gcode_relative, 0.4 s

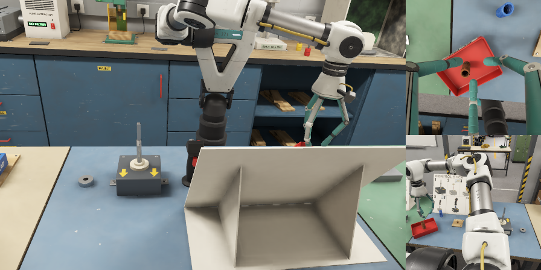R 481 219 107, 0 1 -100, -35 -94 -1, 42, tips 0 -27 199, 23 13 199, -23 14 199. Base. Camera 1224 -206 526, -87 12 -48, 9 99 8

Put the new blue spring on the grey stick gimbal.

G91 G1 X72.6 Y-29.0 Z0.4 A-0.4 B-0.2 C1.4 S41.7
